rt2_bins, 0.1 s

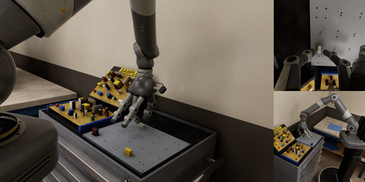R 631 -142 44, 0 0 -100, -87 49 0, 23, tips 0 -24 176, 30 125 157, 0 22 178, -30 124 158. Base. Camera -177 -329 378, 93 25 -26, 27 -96 5

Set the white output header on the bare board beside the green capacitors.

0 128 128 127 128 128 128 223 128 130 128 128 127 129 128 126 127 128 128 128 128 128 128
